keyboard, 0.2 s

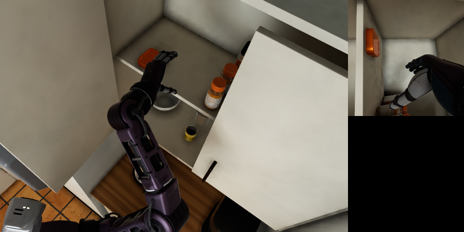R 45 554 460, 73 51 44, -18 -49 86, 80, tips 13 -6 104, 18 86 105, 3 87 105, -10 87 102, -24 86 87. Camera 2359, 8 86 51, 100 -9 0

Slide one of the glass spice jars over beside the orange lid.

> d16 f4 s10 k5 q1 l5 x1 thumb 0 2 0 index 0 -1 0 ring 0 -1 0
